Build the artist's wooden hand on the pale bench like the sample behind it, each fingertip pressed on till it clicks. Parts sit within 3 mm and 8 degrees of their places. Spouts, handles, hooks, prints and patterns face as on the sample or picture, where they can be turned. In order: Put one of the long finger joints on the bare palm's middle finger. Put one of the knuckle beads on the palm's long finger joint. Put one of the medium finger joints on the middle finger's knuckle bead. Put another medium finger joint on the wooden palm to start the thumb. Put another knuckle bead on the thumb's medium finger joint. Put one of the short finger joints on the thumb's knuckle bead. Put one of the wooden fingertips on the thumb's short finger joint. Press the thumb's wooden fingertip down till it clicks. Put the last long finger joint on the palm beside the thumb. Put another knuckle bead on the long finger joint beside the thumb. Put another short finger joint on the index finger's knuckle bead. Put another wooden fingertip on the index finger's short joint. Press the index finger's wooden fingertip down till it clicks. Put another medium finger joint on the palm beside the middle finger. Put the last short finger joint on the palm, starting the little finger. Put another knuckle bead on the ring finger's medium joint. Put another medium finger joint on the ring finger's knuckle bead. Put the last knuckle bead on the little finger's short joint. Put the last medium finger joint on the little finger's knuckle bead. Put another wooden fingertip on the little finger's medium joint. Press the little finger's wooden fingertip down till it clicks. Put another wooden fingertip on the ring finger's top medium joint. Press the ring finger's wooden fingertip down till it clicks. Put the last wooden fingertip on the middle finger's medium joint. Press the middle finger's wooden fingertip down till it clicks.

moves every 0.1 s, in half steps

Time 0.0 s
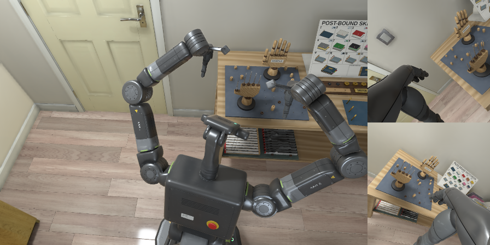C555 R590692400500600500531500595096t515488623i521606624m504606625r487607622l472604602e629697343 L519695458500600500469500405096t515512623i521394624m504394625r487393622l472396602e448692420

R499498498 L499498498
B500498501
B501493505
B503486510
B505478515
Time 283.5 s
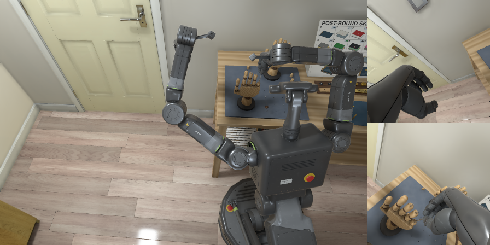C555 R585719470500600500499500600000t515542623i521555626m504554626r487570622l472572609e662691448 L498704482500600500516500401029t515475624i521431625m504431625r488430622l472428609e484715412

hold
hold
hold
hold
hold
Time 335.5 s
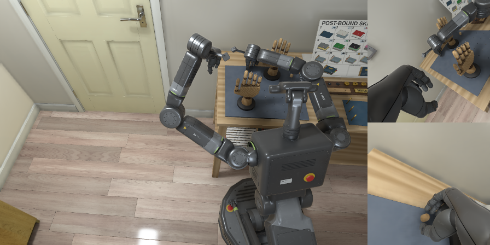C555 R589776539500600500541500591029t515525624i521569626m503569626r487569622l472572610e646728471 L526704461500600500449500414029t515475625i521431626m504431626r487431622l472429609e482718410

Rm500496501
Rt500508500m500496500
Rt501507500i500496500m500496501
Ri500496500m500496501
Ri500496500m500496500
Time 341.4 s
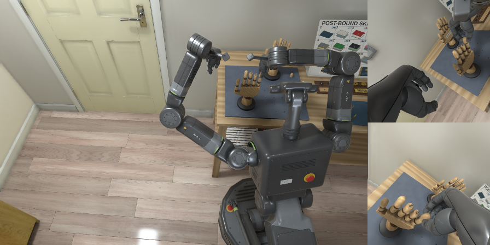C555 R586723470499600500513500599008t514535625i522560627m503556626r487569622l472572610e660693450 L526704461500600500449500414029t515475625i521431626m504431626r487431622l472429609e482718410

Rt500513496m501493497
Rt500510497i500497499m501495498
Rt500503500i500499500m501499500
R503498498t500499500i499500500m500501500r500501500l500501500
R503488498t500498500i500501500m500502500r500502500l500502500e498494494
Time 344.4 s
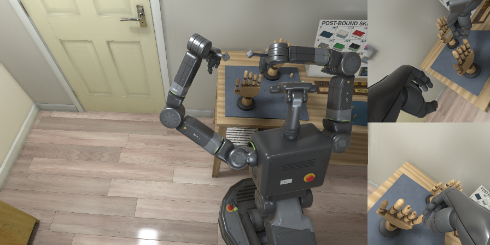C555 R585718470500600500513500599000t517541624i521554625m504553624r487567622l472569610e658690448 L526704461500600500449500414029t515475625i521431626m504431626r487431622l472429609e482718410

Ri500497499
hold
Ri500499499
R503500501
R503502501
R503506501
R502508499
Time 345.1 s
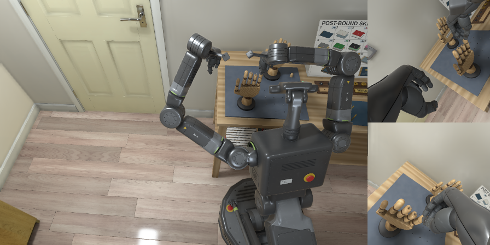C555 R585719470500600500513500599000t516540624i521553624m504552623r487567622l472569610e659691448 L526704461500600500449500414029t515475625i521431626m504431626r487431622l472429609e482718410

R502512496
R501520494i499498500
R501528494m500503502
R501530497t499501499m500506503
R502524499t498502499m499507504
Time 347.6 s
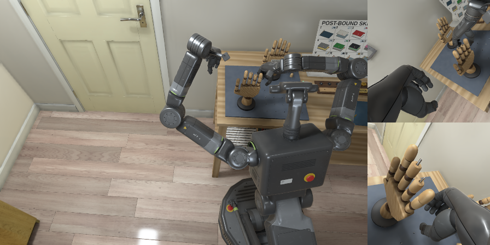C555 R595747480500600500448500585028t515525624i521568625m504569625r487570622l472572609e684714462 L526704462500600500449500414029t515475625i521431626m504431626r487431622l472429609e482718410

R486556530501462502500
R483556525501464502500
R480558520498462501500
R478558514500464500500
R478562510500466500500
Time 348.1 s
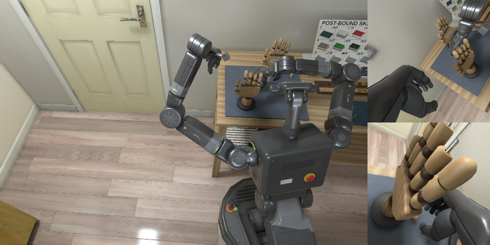C555 R589762486500600500423500564028t515525624i521568625m504569625r487570622l472571609e686728467 L527704462500600500449500414029t515475625i521431626m504431626r487431622l472429609e482718410

R483554504501476502500e498536511
R490542499501486502500e502524506
R498520497501494502500
R501506497
hold
hold
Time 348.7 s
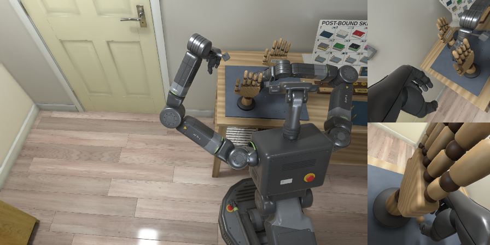C555 R587770486500600500417499556028t515525624i521568625m504569625r487570622l472571609e686734469 L526704461500600500449500414029t515475625i521431626m504431626r487431622l472429609e482718410

R503512501
R503524501
R503532501
R502528499500500500500
R501518497
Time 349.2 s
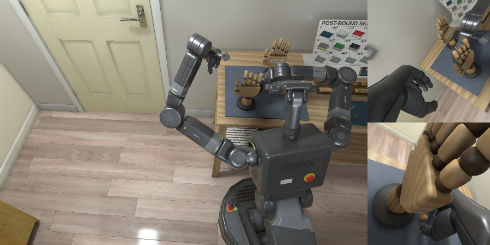C555 R587775486500600500417500556028t515525624i521568625m504569625r487570622l472571609e686737469 L526704462500600500449500414029t515475625i521431626m504431626r487431622l472429609e482718410

hold
hold
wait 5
Rt500507501i500496501m500496501
hold
Rt500508500
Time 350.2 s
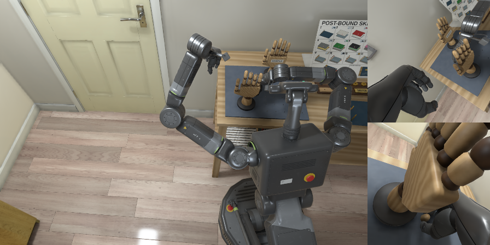C555 R587776486500600500417500556021t515530625i521566626m504566626r487570622l472571609e686737469 L526704461500600500449500414029t515475625i521431626m504431626r487431622l472429609e482718410

Rt501507499i500496500m500496500
Rt501505500i500496500m500496501
Ri500496500m500496500
Rt500502500i500496500m500495500
R503498501t500504499m500495499
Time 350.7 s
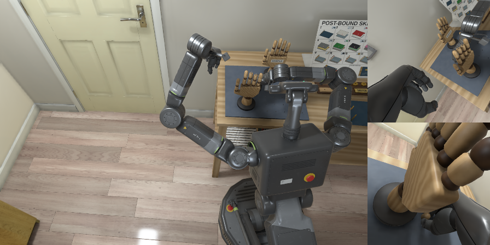C555 R587776486500600500417500556011t516535625i521562627m504560627r487570622l472571609e686737469 L526704461500600500449500414029t515475625i521431626m504431626r487431622l472429609e482718410

Rt499505498i500496499m500495499
Rt499504498i500495499m500494498
Rt498504498m500494498
Rt499507498
hold
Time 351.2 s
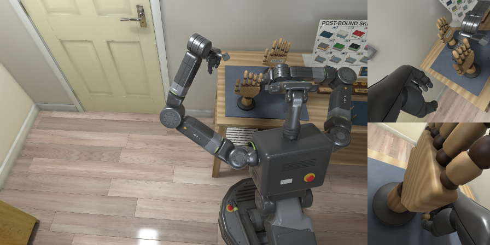C555 R587776487500600500417500556009t515534625i522560627m503556626r487570622l472571609e686737469 L526704462500600500449500414029t515475625i521431626m504431626r487431622l472429609e482718410

hold
hold
hold
R501490497
R501478497
R502458499
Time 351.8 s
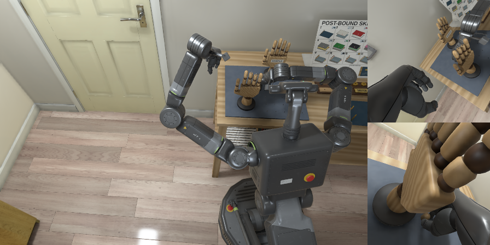C555 R587775486500600500417500556009t515535625i522560627m503556626r487570622l472571609e686737469 L526704462500600500449500414029t515475625i521431626m504431626r487431622l472429609e482718410

R502442499500502500500
R503420501500510500500
R501404502500516500500
R502394503500524500500e477434486
R499398503500530500500e470432483
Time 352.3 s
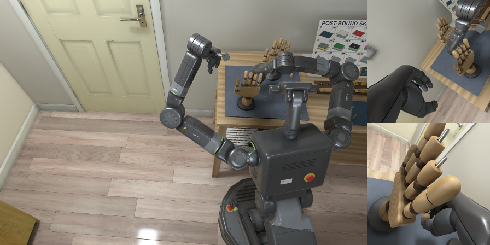C555 R587755487500600500423500564009t515535625i522560627m503556626r487570622l472571609e683726467 L527704462500600500449500414029t515475625i521431626m504431626r487431622l472429609e482718410

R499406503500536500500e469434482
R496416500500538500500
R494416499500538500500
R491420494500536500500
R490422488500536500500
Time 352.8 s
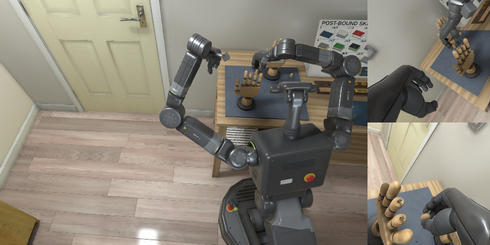C555 R586733487500600499448501585009t515535625i522560627m503556626r487570622l472571609e674709462 L526704462500600500449500414029t515475625i521431626m504431626r487431622l472429609e482718410

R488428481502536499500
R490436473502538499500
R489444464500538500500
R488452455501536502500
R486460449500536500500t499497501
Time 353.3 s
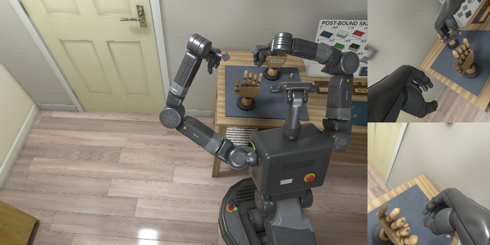C555 R582717480500600500479500598000t515541623i522557626m504553625r487570622l472571609e662696454 L526704461500600500449500414029t515475625i521431626m504431626r487431622l472429609e482718410

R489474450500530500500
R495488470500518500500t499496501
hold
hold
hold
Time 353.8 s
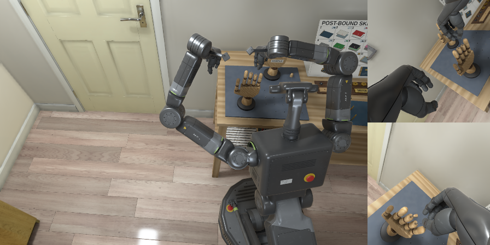C555 R580714474500600500493500600003t514537624i522557626m504553625r487570622l472571609e657692450 L527704462500600500449500414029t515475625i521431626m504431626r487431622l472429609e482718410

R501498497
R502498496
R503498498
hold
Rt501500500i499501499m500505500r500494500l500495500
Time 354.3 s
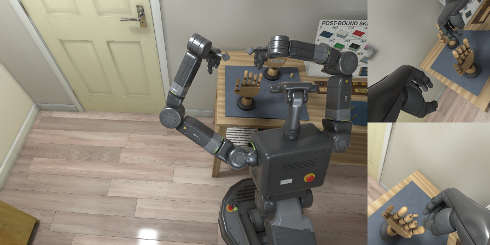C555 R580714474500600500493500600003t514537624i522557626m504553625r487570622l472571609e657692450 L526704461500600500449500414029t515475625i521431626m504431626r487431622l472429609e482718410

Rt501494500i499506499m500510500l500494500
R502496499t501488500i500512500m500515501r500501500l500501500
R504492502
R504488507501498502500
R507498522499492506500
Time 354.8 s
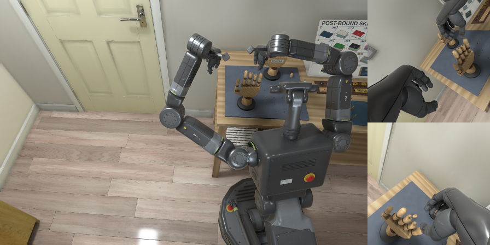C555 R580713475500600500492500600028t515526624i521568626m504568625r487569622l472571609e657692450 L526704461500600500449500414029t515475625i521431626m504431626r487431622l472429609e482718410

R509518540498484508500
R514546555498478511500
R519564559496474512500
R523580554494472513500
R525588546495470515500
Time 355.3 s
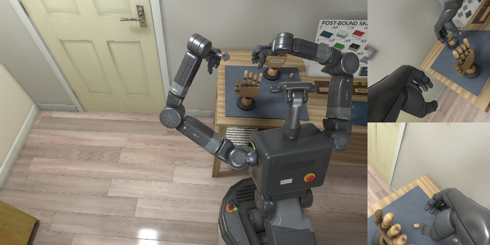C555 R583725488491599496473502596029t515525624i521568626m504568626r487569622l472571609e669705460 L527704462500600500449500414029t515475625i521431626m504431626r487431622l472429609e482718410

R527594535495470515500
R528594529494470513500
R529594527491470513500
R531594525491470513500e558582513
R530592524492474510500
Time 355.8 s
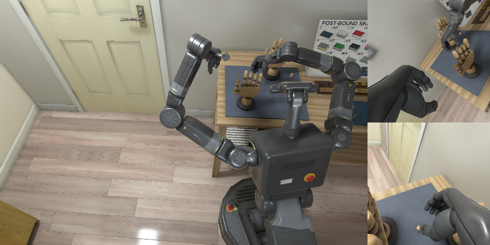C555 R590750496482597486448503586029t515525624i521568626m504568626r487569622l472571609e686727467 L526704462500600500449500414029t515475625i521431626m504431626r487431622l472429609e482718410

R528588522492476510500
R520570516494482506500
R513550509498490504500
R504524502
R502508499
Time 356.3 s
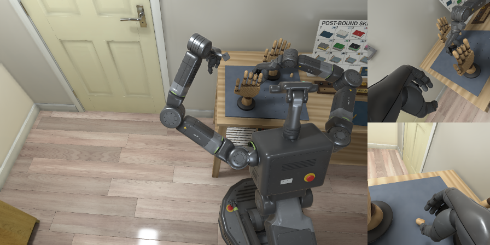C555 R594766499479596479437503578029t515525624i521568626m504568626r487569622l472571609e693739467 L527704462500600500449500414029t515475625i521431626m504431626r487431622l472429609e482718410

hold
hold
R502498499t503498501i500501500m500498500r500497500l500498500
Rt506498501m500494499r499494499l500493499
Rm500492497r499492498l500493499
Rm501492497r500492498l500493499
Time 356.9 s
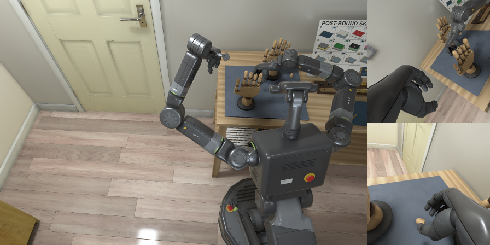C555 R594767499479596480437503578028t520523625i521569626m504562623r486562621l472564608e693739467 L527704462500600500449500414029t515475625i521431626m504431626r487431622l472429609e482718410

Rm501493497r501493497l501493499
Rm501493497r501493497l501493498
Rm500493497r501493497l502494498
Rm500493496r501493497l502494498
Rm500493496r501493496l502494498
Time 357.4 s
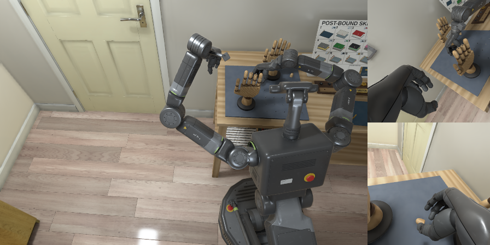C555 R594767499479596480437503578022t521523625i521569626m505550618r488551616l474554606e693739467 L527704462500600500449500414029t515475625i521431626m504431626r487431622l472429609e482718410

Rm500493496r501493496l502494497
Rm500494496r501494496l502494497
Rm500494495r501494496l503495497
R501500497m501493494r501493495l503494496
R501508497498498501500m500493494r501493494l503494496
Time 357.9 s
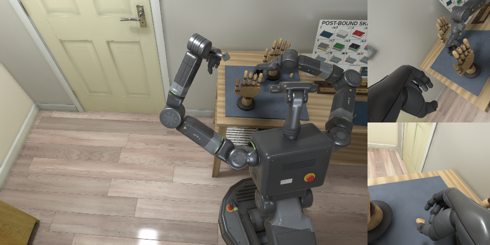C555 R594767499479596479437503578017t521523625i521569626m505540610r490540609l478545600e693739467 L527704462500600500449500414029t515475625i521431626m504431626r487431622l472429609e482718410

R502518499m500493494r501493494l502494496
R503524501500498500500m500494494r501494494l502494495
R502528499m500494493r501494494l503495495
R501528497500498500500r501494493l503495495
R501528497500496500500m500498496r501495493l503495495
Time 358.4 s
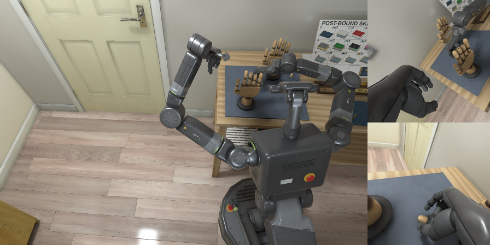C555 R594773499480596479436504577012t521523625i521569626m505531601r491531600l480536594e693743467 L527704462500600500449500414029t515475625i521431626m504431626r487431622l472429609e482718410

R502526499m500499497r500496494l503495495
R502522499m500499497r500498496l503497495
R502512499m500500497r500499496
Rm500500497l503499497
Rm500500497r500500497l502499497
Rm501500497r500500497l502499497
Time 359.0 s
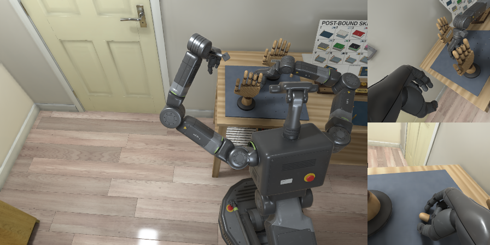C555 R594778499480596478435504576012t521523625i521569626m505530595r492527590l481531587e694746467 L527704461500600500449500414029t515475625i521431626m504431626r487431622l472429609e482718410

Rt500509500i500495500m501500497l502500497
Rt500512500m500500497r500500497l503500497
Rm500500497l503500497
Ri500496500m500500497r499501498l502500497
Ri500496500m500500497r499501498l502500497
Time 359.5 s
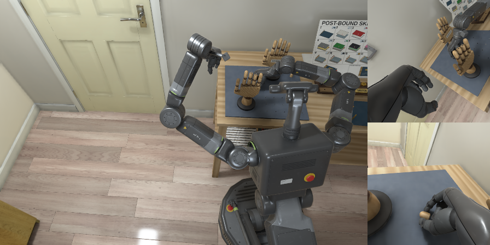C555 R594778499480596478435504576000t521534625i521564626m506530590r492527586l481531583e694746467 L527704462500600500449500414029t515475625i521431626m504431626r487431622l472429609e482718410

Ri500496500m500500497r499501498l502500497
Rt500501499i500496500m500501497r500501498l503500497
Ri500496500r500501498l503500497
Ri499495499m500501497r500501498l502500497
Rt500503498i499494499m500501497r499501498l502500497
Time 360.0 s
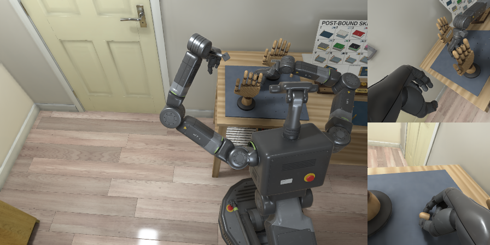C555 R594778499480596478435504576000t521533625i521561626m506531585r492528582l481531579e694745467 L527704462500600500449500414029t515475625i521431626m504431626r487431622l472429609e482718410

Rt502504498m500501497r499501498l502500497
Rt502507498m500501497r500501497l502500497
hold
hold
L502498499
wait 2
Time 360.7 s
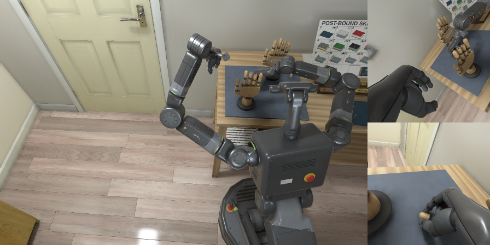C555 R594778499480596478435504576000t522534624i521561627m506533582r492529579l481531576e694745467 L527704462500600500449500414029t515475625i521431626m504431626r487431622l472429609e482718410

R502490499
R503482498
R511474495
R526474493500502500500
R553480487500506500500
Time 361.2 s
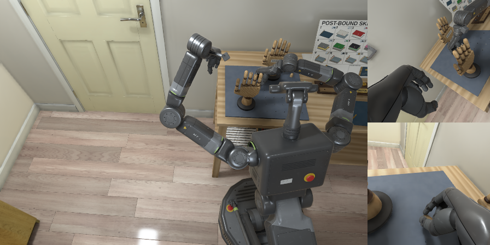C555 R597774498480596479436504576000t523538623i521557626m506533582r492529579l481531576e695744466 L526704462500600500449500414029t515475625i521431626m504431626r487431622l472429609e482718410

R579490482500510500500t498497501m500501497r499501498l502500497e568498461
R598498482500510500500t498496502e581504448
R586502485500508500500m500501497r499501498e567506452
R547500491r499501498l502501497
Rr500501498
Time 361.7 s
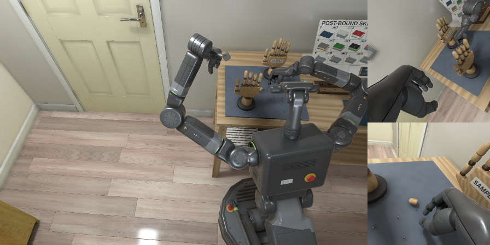C555 R615773495478596480441503581000t521535625i521556626m506534578r491530575l481531572e711744456 L527704461500600500449500414029t515475625i521431626m504431626r487431622l472429609e482718410

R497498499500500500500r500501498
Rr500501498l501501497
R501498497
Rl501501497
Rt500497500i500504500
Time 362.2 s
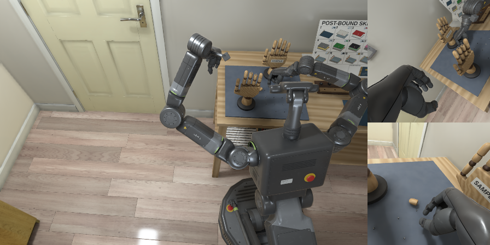C555 R614773495478596480441503581000t521535625i521556626m506534578r492531573l481532569e711744456 L527704462500600500449500414029t515475625i521431626m504431626r487431622l472429609e482718410

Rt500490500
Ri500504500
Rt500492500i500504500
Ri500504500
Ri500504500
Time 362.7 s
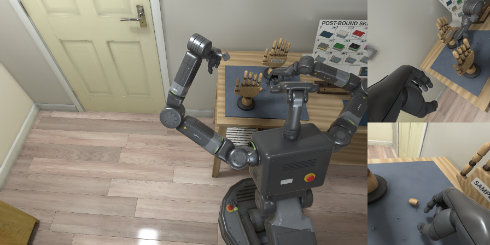C555 R614774495478596480441503581010t521524625i521563626m506534578r492531573l481533568e711744456 L527704462500600500449500414029t515475625i521431626m504431626r487431622l472429609e482718410

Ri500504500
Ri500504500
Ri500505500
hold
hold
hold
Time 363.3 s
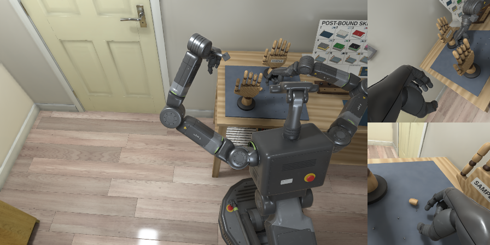C555 R614774495478596480441503581014t521523625i521569626m506534578r492531573l481533568e711744456 L527704462500600500449500414029t515475625i521431626m504431626r487431622l472429609e482718410

R487488501503496498500
R469480503507492496500
R446480501512488492500
R438486497513488491500
R449496495512490492500
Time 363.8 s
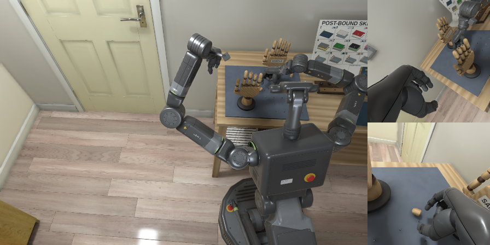C555 R605771496484598485435501576014t521523625i521570626m506534578r492531573l481533568e703742462 L527704462500600500449500414029t515475625i521431626m504431626r487431622l472429609e482718410

R469504496508494495500
R488506496
R498500497
hold
hold
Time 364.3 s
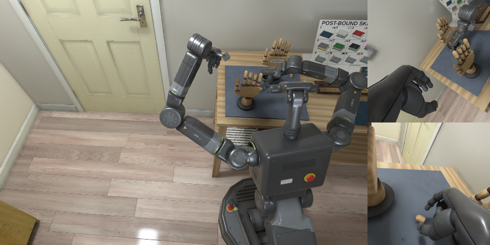C555 R601772496487598488433500575014t521523625i521570626m506534578r492531573l481533568e699741464 L527704462500600500449500414029t515475625i521431626m504431626r487431622l472429609e482718410

R502506499
R502514499
R502520499
R502520499 L502498499
R501520497
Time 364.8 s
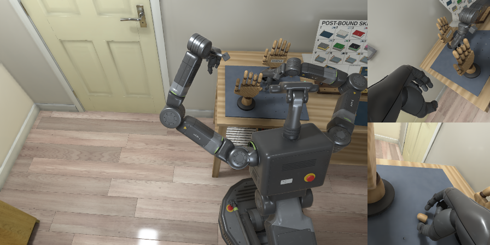C555 R601776496487598488433500575014t521523625i521570626m506534578r492531573l481533568e699743464 L527704462500600500449500414029t515475625i521431626m504431626r487431622l472429609e482718410

R501518497
R502510499500502500500
hold
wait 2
Rt500511500i501496501
hold
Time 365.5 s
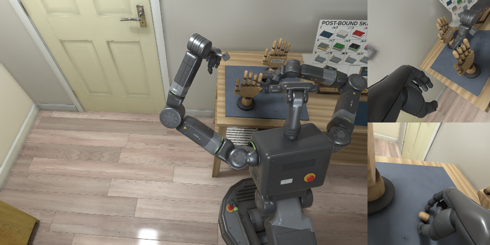C555 R601778496487598488434500575011t521525625i521569626m506534578r492531573l481533568e700744464 L527704462500600500449500414029t515475625i521431626m504431626r487431622l472429609e482718410

R499498498i501496500
Ri500494500
Ri499494499
Rt500501500i499494499
Ri499492498
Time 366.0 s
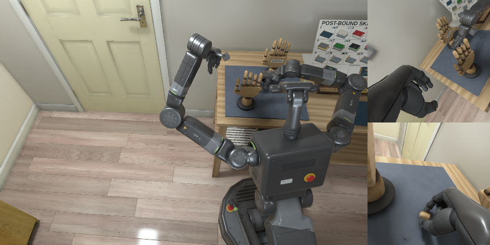C555 R601778496487598488434500575000t521533625i521563626m506534578r492531573l481533568e700744464 L527704462500600500449500414029t515475625i521431626m504431626r487431622l472429609e482718410

Rt500504499
Rt500506498
hold
Rt501506498
Rt502508497
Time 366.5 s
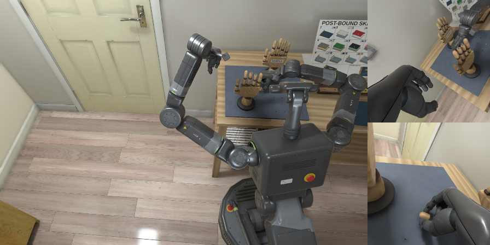C555 R601778496487598488434500575000t520533625i521561626m506534578r492531573l481533568e699744464 L527704462500600500449500414029t515475625i521431626m504431626r487431622l472429609e482718410

hold
hold
hold
hold
R502492499
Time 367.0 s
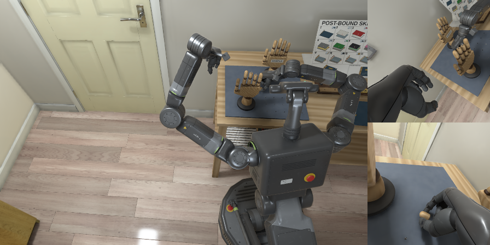C555 R601778496487598488434500575000t522534624i521562626m506534578r492531573l481533568e700744464 L527704462500600500449500414029t515475625i521431626m504431626r487431622l472429609e482718410

R502488499
hold
hold
hold
R503488498
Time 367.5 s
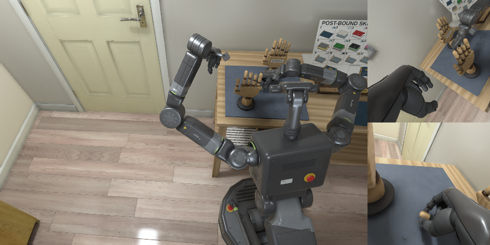C555 R601777496487598488434500575000t522534624i521562626m506534578r492531573l481533568e699744464 L527704462500600500449500414029t515475625i521431626m504431626r487431622l472429609e482718410

R508478497
R519474497500502500500e515486490
R534482497500504500500
R551492498500506500500
R568500499500508500500
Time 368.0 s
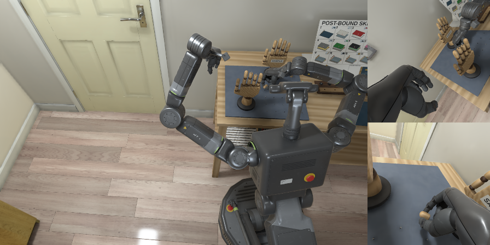C555 R609773496486598489437500577000t522534624i521562626m506534578r492531573l481533568e704742461 L526704462500600500449500414029t515475625i521431626m504431626r487431622l472429609e482718410

R584506498500510500500
R594508502500512500500
R597504511500512500500
R595500518500510500500e554504444
R587496525500510500500e542502451
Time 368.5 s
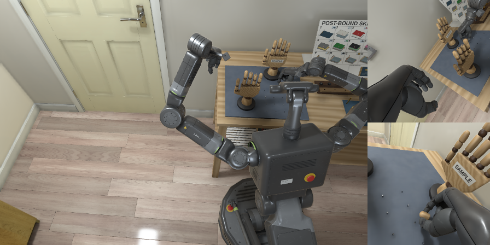C555 R633775498485598490444500583000t522534624i521562626m506534578r492531573l481533568e720745447 L527704462500600500449500414029t515475625i521431626m504431626r487431622l472429609e482718410

R579494527500508500500
R561500525499506498500
R546508520499506498500
R528514513
R513516506502502499500
